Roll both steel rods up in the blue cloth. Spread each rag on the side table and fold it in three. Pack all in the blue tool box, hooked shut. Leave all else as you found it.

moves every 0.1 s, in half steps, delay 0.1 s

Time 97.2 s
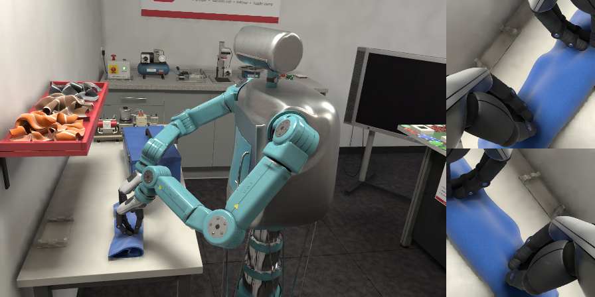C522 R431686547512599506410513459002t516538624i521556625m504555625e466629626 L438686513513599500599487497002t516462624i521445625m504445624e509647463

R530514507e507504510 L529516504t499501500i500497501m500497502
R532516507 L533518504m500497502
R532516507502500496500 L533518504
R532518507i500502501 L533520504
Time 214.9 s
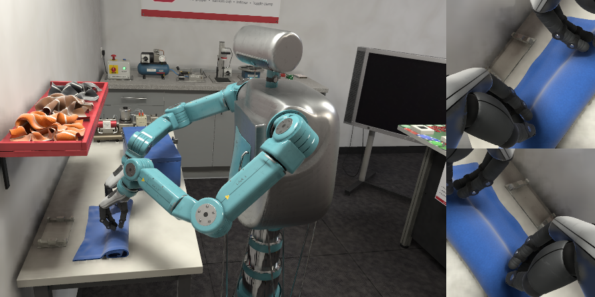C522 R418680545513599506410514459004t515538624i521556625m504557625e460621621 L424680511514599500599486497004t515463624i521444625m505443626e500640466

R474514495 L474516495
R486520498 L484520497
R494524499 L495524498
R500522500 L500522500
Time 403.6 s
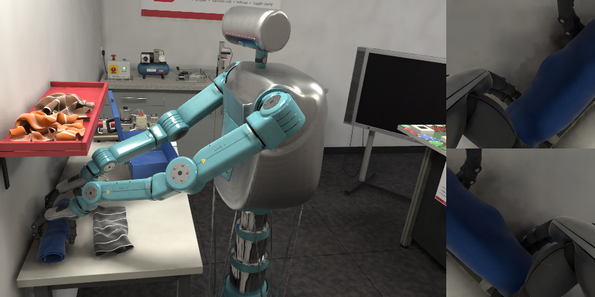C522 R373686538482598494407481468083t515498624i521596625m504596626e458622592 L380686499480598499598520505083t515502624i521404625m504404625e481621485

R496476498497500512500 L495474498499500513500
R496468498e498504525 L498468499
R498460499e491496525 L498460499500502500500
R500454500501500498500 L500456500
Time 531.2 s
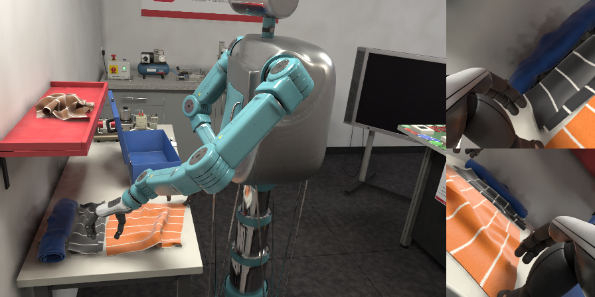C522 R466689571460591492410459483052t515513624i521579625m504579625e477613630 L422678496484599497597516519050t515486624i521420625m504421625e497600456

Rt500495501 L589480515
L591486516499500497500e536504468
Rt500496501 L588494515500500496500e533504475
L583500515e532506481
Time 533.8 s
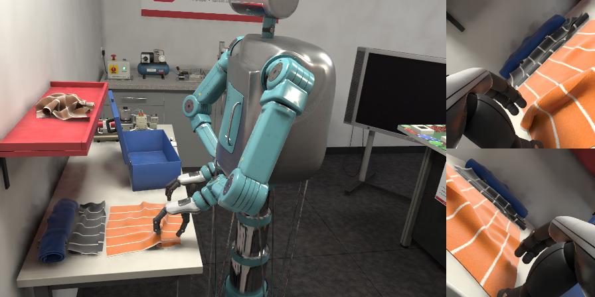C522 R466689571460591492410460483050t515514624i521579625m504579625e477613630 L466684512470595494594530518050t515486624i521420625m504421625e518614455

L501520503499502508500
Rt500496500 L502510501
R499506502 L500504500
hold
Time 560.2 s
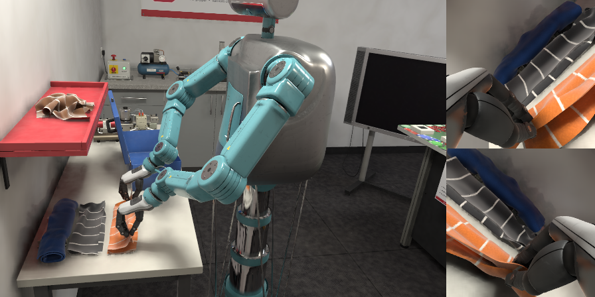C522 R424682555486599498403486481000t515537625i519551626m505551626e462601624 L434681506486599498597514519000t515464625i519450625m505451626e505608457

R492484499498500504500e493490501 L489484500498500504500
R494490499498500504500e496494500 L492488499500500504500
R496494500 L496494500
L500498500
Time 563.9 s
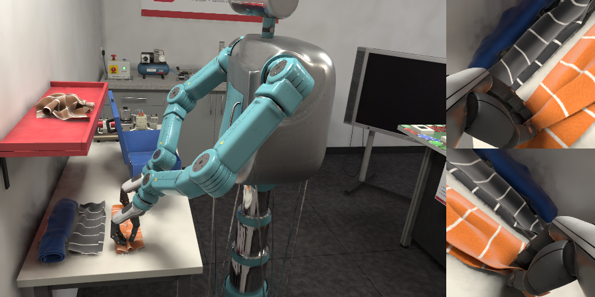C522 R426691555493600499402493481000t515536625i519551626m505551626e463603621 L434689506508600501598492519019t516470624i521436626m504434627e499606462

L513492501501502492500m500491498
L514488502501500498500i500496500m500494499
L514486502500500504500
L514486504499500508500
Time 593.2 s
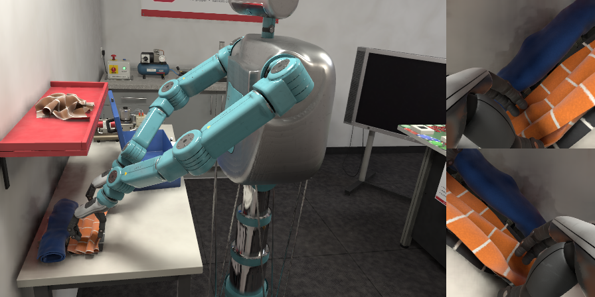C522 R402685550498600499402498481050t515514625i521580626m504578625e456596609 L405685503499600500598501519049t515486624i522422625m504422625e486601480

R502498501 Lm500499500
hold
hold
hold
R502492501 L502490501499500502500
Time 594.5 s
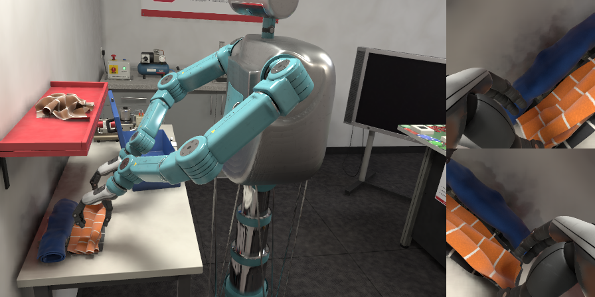C522 R406673551490599498402490481050t515514625i521580626m504579625e454592619 L410673503490599498598511519050t515486624i521421625m504421625e491599464

R507490503500500504500 L514490502
R504496502 L506496501
L502498501500500500500
R500500500
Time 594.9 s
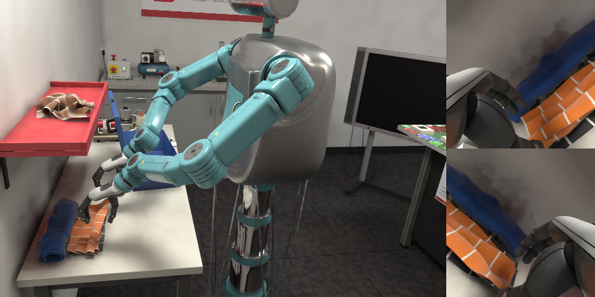C522 R408670552487599498403486482050t515514625i521580626m504579625e454591621 L413670503487599497597514519050t515486624i521421625m504421625e493600461

hold
R502498501 L502500501
R512494503499500502500 L513494501499502502500
R524486506498498505500 L527486503498502505500
R538474508499498508500 L541476505499502508500
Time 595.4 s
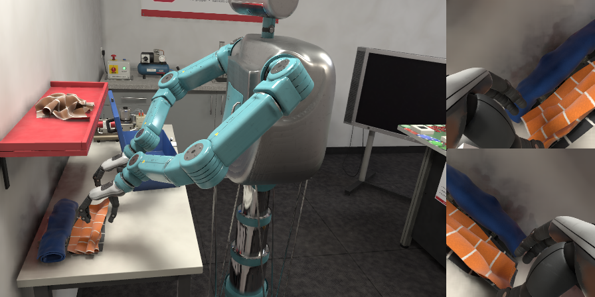C522 R409669552486599498403486482050t515514625i521580626m504579625e454591622 L414669503486599497597514518050t515486624i521421625m504421625e494600460

R548466510498498510500 L553468508498502510500
R554456511497496512500 L558458508499502513500
R552450512497496512500e504490535 L557452510499504513500e527496464
R545446511497496512500e500486529 L548444510497504512500e518490469
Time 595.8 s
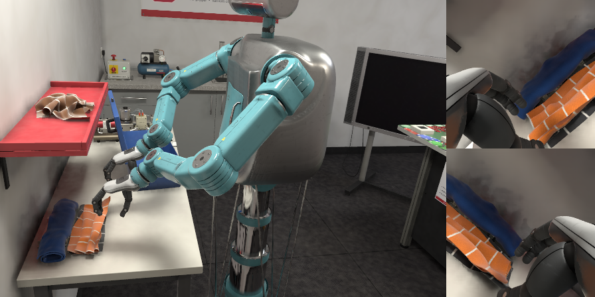C522 R418662554479598495404479480050t515514625i521580626m504579625e456591629 L424663505479598496596522517050t515486624i521421625m504421625e500601453

R537442510499496513500e499484526 L541442511498504510500e513490475
R531436509498496510500e500482524 L535436511499504508500e510488478
R527432508499496508500e498480523 L531432509499504508500e504484480
R523428508499498508500e496476520 L528426510499504508500e501482483
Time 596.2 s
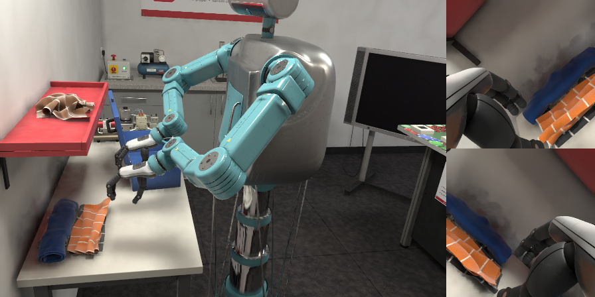C522 R426650556471595493407470477050t515514625i521580626m504579625e456588635 L433650507471596496595530514050t515486624i521421625m504421625e503599447

R521424507499496508500e495474517 L524424510499504508500e497482488
R516422507499496508500e495472517 L517424512499504508500e491482492
R512424507499496506500e495470517 L512424512499504508500e486480496
R505424509498496504500e495464517 L507424514498506504500
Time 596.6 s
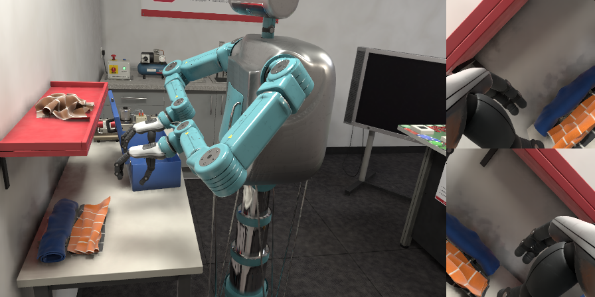C522 R430634558465593490410464476050t515514625i521580626m504579625e455582640 L438634509464593496593536511050t515486624i521421625m504421625e503595444

R500424511499496502500e494458519 L500424515
R498424510500496500500 L496424518500506500500
R495424511 L495422517500506500500
R493424510500496500500 L492422518500506500500
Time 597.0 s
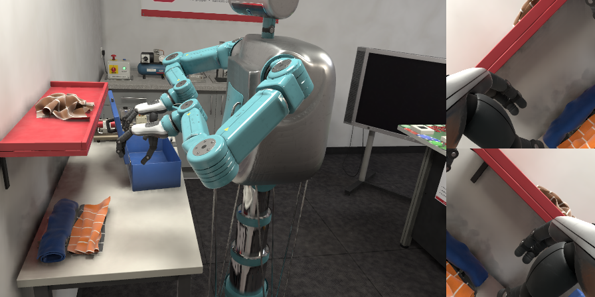C522 R431617560464593489411462473050t515514625i521580626m504579625e454574644 L439618512462593497592538507050t515486624i521421625m504421625e498590444

R493424512e499450522 L491424520500506500500e464462513
R492426514501496498500 L489426519498508499500
R489426515502496496500 L487426520499508497500
R481426518502496495500 L481426522501508494500
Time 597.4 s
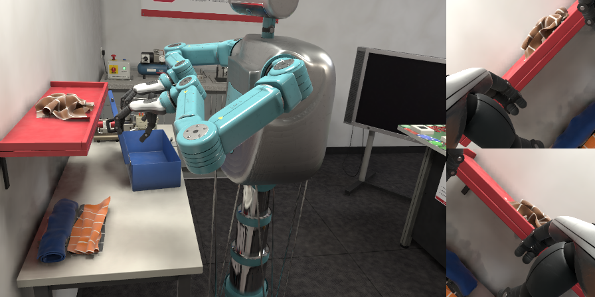C522 R429601562465593488412463471050t515514625i521580626m504579625e454564648 L437601516462593499593538502050t515486624i521421625m504421625e491582447

R473424521503496493500 L476424524501508492500
R465426526503496493500 L469424526500510491500
R459428528503496493500e518452528 L463428525500510491500e465446530
R454434526502496490500e517458521 L458436525500510491500e469446526
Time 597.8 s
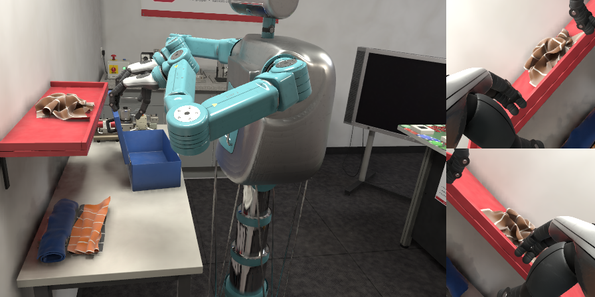C522 R424586567469595489411467467050t515514625i521580626m504579625e457554654 L432586521468595501595532496050t515486624i521421625m504421625e483573452

R451444522502496490500e514470513 L453446523500508491500e474458530
R444460517504496491500 L448460519500508491500e478468530
R438472516504498491500 L442470514500508489500
R431480513505498489500 L433480512499506488500
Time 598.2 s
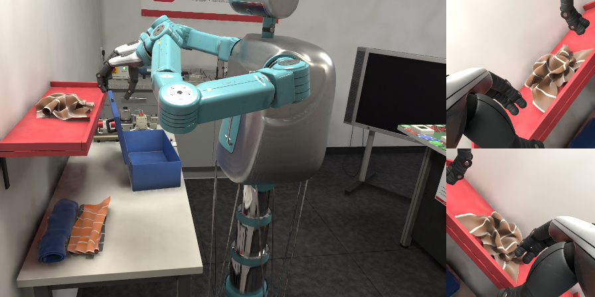C522 R414574572476597490410475464050t515514625i521580626m504579625e460547657 L423574526475597502596525490050t515486624i521421625m504421625e477564458

R427484512505498489500 L426482513499506488500
R432490511504500491500 L432490511500504491500
R441494509503500493500 L440494508501504494500
R456496505 L456498505499502497500
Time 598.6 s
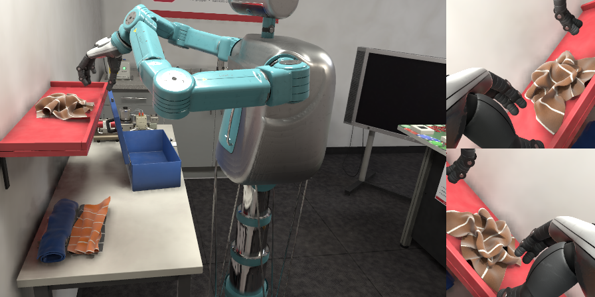C522 R400571575485599493409483462050t515514625i521580626m504579625e457546653 L409571529484599502598516485050t515486624i521421625m504421625e473558466

R472498503501500498500 L471498502499502497500
R487500501 L487500501
R496500500 L496500500
hold
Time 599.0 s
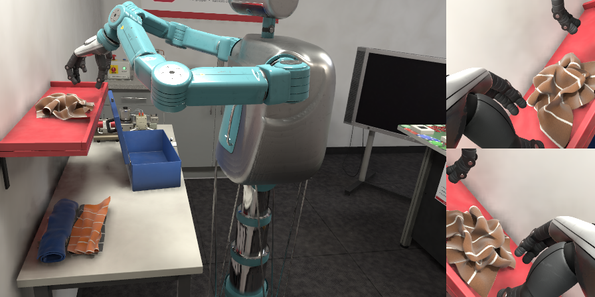C522 R393570575487599494409486462050t515514625i521580626m504579625e455546650 L402570530487599502598513484050t515486624i521421625m504421625e471556471

hold
R494506499501500498500t500505500i500497500m500497500 L495506502500498500500t500497500i500503500m500503500
R488512497t500504500i500498500m500499500 L488512503499496497500i500501500m500501500
R481518494502500496500t501510498i500494499m500497499 L479518504500494496500t500491499i500505500m500503499
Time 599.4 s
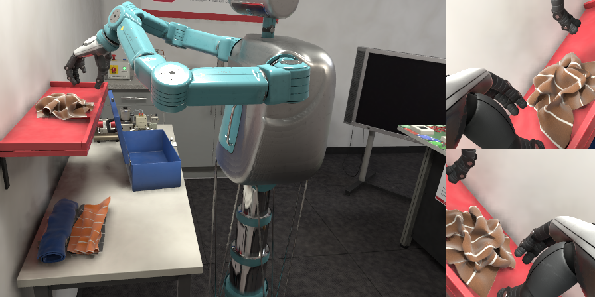C522 R392571575488599495409487462047t515516625i521578626m504578625e455546650 L401571530487599502598513484048t515485624i521422625m504422625e471556471

R477524492502500495500t500501500i500499500m501500500 L474522504500492496500t500499500i499500500m500501500
R475530491503500493500t500507499i500495500m500497500e489500480 L473530506501490494500t500493499i500505499m500503499
R475536491503500493500t499497500i500499500m500499500 L474534504499490493500t500501500i500501500m500501500
R477536492502498495500t500498500i500499500m500498500 L478536506499490493500t500496500i500503500m500501500
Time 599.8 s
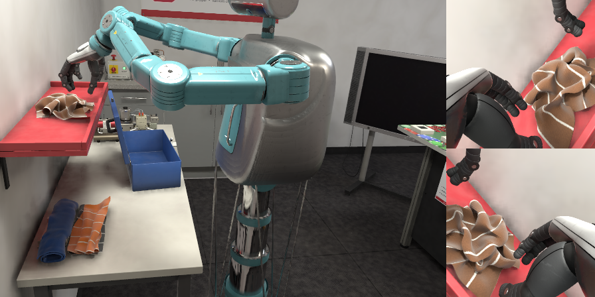C522 R388576574492600497408492461038t515522624i521574625m504576625e452547646 L396576531491600501599509491039t515479624i521425625m504424625e470557476

R481538494502500495500i500501500 L482538505499490493500t500502501i500499501m500501501
R485540495502500495500 L485540504501492494500
R487542494502500495500 L488542503500496496500t500503500
R492544494502500495500 L491544500500496496500
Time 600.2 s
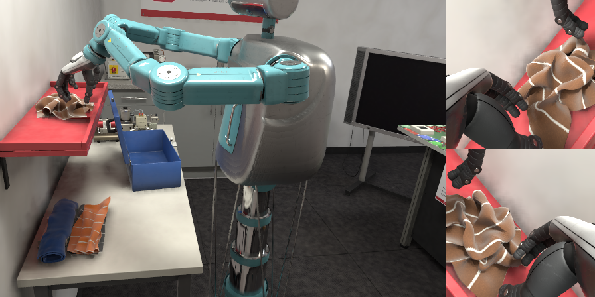C522 R384584573497600498408496461041t515519624i521574625m504575625e450549642 L393585532496600500600504497040t515480625i521425626m504425626e469559482

R495544498 L495542502500496496500
R498536499 L497536501e502510501
R500530500500500500500 L500530500
R500520500 L501520498
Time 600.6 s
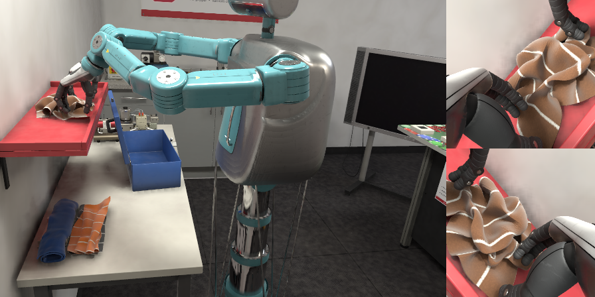C522 R383593572499600499408499461041t515519624i521574625m504575625e449553640 L392593532499600500600501499041t515481624i521425626m504425626e469562483

R500516500 L500516500
hold
hold
hold
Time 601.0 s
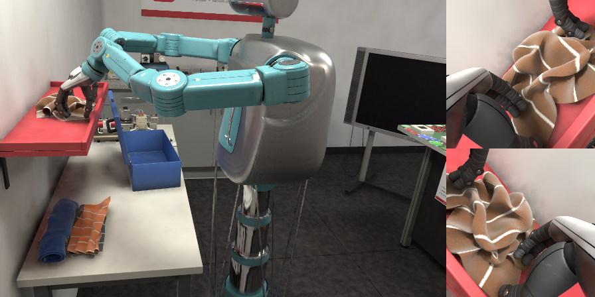C522 R383596572499600499408499461041t515519624i521575625m504575625e449554640 L392596532499600500600501499041t515481624i521425626m504425626e469563483

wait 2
R500494500t500503500i500497500m500498500
R500488500t500504500i500496500m500496500
R500484500t500501500i500499500m500499500
R500484500t500505499i500497499m500499500
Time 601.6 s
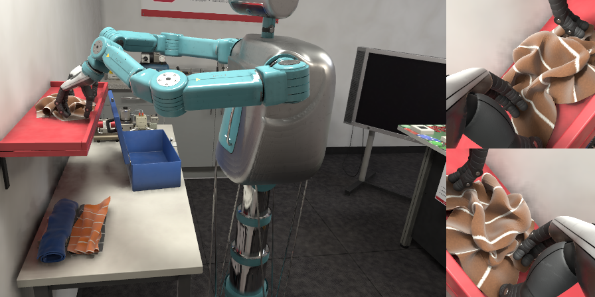C522 R383594572499600499408499461037t515521624i521572625m504573625e449554641 L392595532499600500600501499041t515481624i521425626m504425626e469563483

R506488501t500501500i500499500m500499500
R513494501503500499500t500504500i500496500
R514502504t501510498i500493499m500496499
R510506502t500499500i500500501m500499500
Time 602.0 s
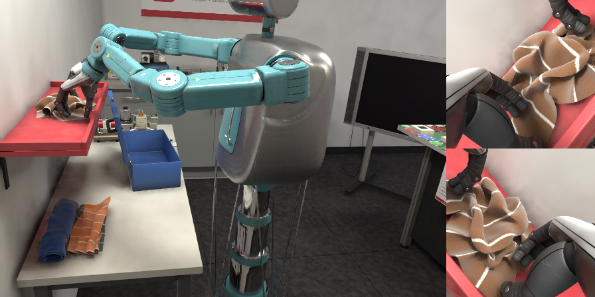C522 R384592572499600500408499461032t515524624i521570625m504572625e450552641 L392595532499600500600501499041t515481624i521425626m504425626e469563483

R505514502i500502500
R502516501
R502516501i500502500
R501510498
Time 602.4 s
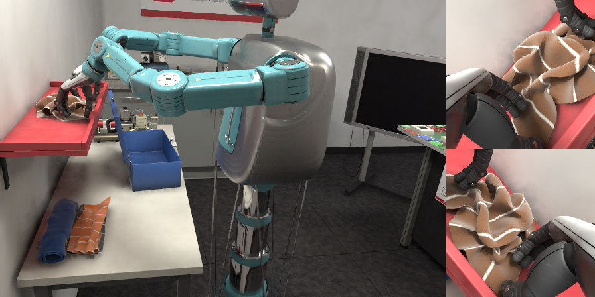C522 R386594573499600500408500461031t515524624i521569625m504570625e450554642 L392595532499600500600501499041t515481624i521425626m504425626e469563483

hold
hold
hold
R500502500 L500502500
R500506500 L500506500499500502500
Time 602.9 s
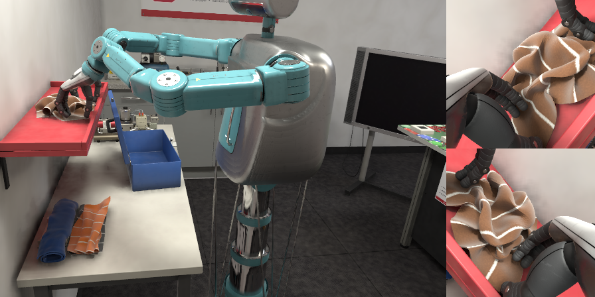C522 R386595572499600501408500461032t515523624i521571625m504571625e450554642 L392595532499600500600501499041t515481624i521425626m504425626e469563483

R500508500 L500510500
R500510500 L500510500
R500510500 L500510500
R500510500 L500512500
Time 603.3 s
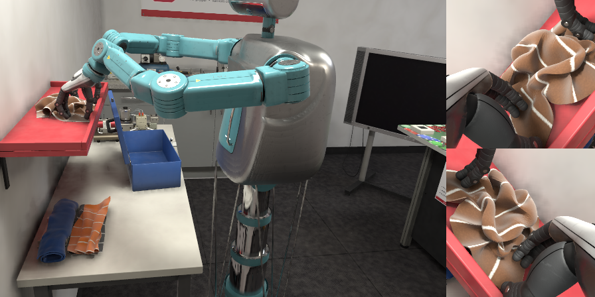C522 R386597572499600500408499461032t515523624i521570625m504571625e450555642 L392597532498600500600502499041t515481624i521425626m504425626e470564483

R499510502
Rt500500501 L498514499
R499510502500500500500
hold
Lt501500501m500500499
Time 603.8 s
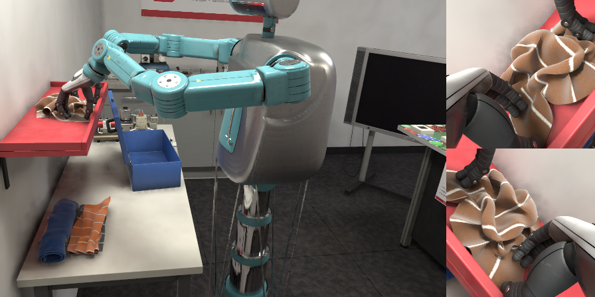C522 R386597572499600500408499461032t515524624i521571625m504571625e450555642 L392597532498600500600502499041t515481624i521425626m504425626e470564483

Rt500503500i500496500m500498500 Lt500498501i500504500m500504500
Rt500505500i500495500m500496501 L498512499499500502500t500496501i500506500m500505500
Ri500494500 L498512499500500504500t500496500
Rt500505500i500494500m500495500 Lt501495500i500506500m500505500
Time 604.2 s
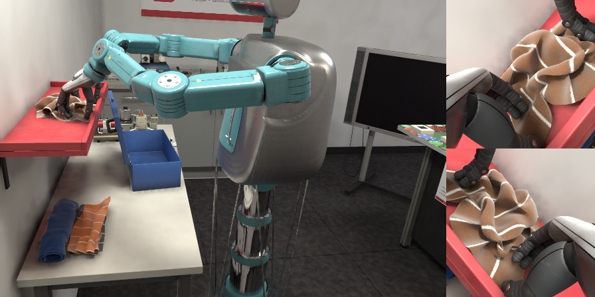C522 R386597572499600500408499461027t515526625i521567626m504568625e450555642 L392597532497600500600503498035t514479625i521429626m504429625e470564483

Rt500505500i500494500m500494500 Lt501495500i500506500m500505500
Rt500505500i500494500m500494500 Lt501495500i500506500m500505500
Rt501506500i500493500m500495500 Lt501494500i500506500m500505500
Rt501501499i500493499m500494499 Lt501494500i500506500m500505500
